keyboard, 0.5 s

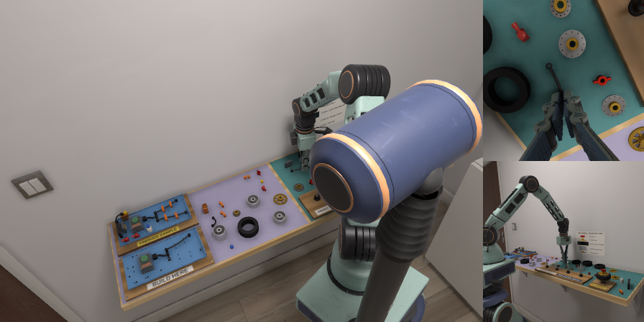R 136 970 943, 1 100 -1, 13 -1 -99, 4. Base. Camera 1005, -8 70 71, 99 11 0

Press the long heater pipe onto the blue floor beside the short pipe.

> a53 r65 s43 x4
